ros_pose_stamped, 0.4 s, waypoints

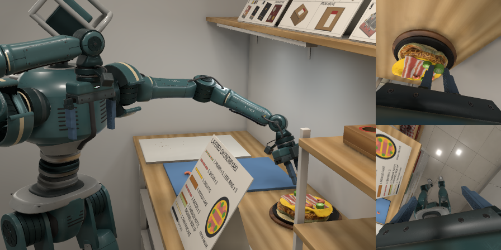R 323 -141 398, 0 0 -100, 0 -100 0, 110. L 533 580 100, 48 -9 -87, 35 93 9, 24. Base. Camera 1221 -893 711, -60 76 -25, 78 62 0
right_pose: {position: {x: 0.3233, y: -0.1409, z: 0.3981}, orientation: {x: -1.000, y: 0.000, z: 0.000, w: 0.001}}
right_gripper: {position: 0.1100}
left_pose: {position: {x: 0.5333, y: 0.5801, z: 0.0998}, orientation: {x: 0.185, y: 0.949, z: 0.000, w: 0.254}}
left_gripper: {position: 0.0238}
base: {forward: 0.0000, left: 0.0000, turn_left: 0.000}

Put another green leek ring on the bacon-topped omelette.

right_pose: {position: {x: 0.3233, y: -0.1410, z: 0.3978}, orientation: {x: -1.000, y: 0.000, z: 0.000, w: 0.001}}
left_pose: {position: {x: 0.6056, y: 0.5564, z: 0.0853}, orientation: {x: 0.187, y: 0.946, z: 0.008, w: 0.264}}
left_gripper: {position: 0.0191}
base: {forward: -0.0002, left: 0.0001, turn_left: 0.000}
